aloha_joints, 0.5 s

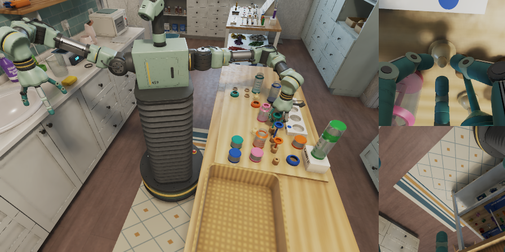R joints 5 117 11 107 -99 119 70, 321 -468 302, 0 0 -100, 0 100 0, 142, tips 0 -82 147, 71 41 147, -71 41 147. L joints 92 98 -94 103 -125 107 -15, 298 589 67, -1 0 -100, 97 25 -1, 24, tips 0 20 146, 17 -10 146, -18 -10 147. Torso joints 340. Base. Camera 1047 31 780, -73 8 -68, 12 99 0
[1.609, 1.710, -1.643, 1.793, -2.179, 1.872, -0.259, 0.17, 0.000, 0.020, 0.146, 0.017, -0.010, 0.146, -0.018, -0.010, 0.147, 0.095, 2.050, 0.188, 1.865, -1.730, 2.076, 1.217, 1.00, 0.000, -0.082, 0.147, 0.071, 0.041, 0.147, -0.071, 0.041, 0.147, 0.340, 0.000, 0.000, 0.000]

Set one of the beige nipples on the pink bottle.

[1.594, 1.709, -1.676, 1.790, -2.157, 1.806, -0.227, 0.17, 0.000, 0.021, 0.146, 0.018, -0.010, 0.146, -0.018, -0.010, 0.146, 0.095, 2.050, 0.188, 1.865, -1.730, 2.076, 1.218, 1.00, 0.000, -0.082, 0.147, 0.071, 0.041, 0.147, -0.071, 0.041, 0.147, 0.340, 0.000, 0.000, 0.000]
